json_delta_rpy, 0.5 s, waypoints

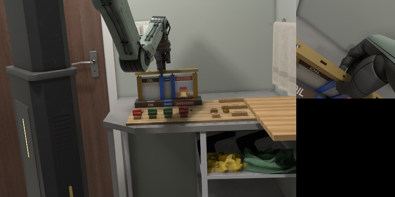R 603 446 187, 5 -1 -100, 64 77 3, 19, tips 19 37 149, 31 74 150, 8 75 150, -14 52 67. Base. Camera -390 -937 444, 53 82 -23, 83 -56 -7

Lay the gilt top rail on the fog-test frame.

{"arm": {"position": {"x": 0.2, "y": 0.3, "z": -10.2}, "rotation": {"roll": 0.2, "pitch": 0.6, "yaw": 0.0}, "grip": 0.04, "thumb": {"thumb_x": 2.1, "thumb_y": 17.5, "thumb_z": -5.2}, "index": {"index_x": -1.3, "index_y": -8.6, "index_z": -2.7}, "middle": {"middle_x": -1.1, "middle_y": -8.5, "middle_z": -3.1}, "ring": {"ring_x": 0.0, "ring_y": 0.1, "ring_z": 0.0}}, "base": {"forward": 0.5, "left": 0.0, "turn_left": -0.1}}
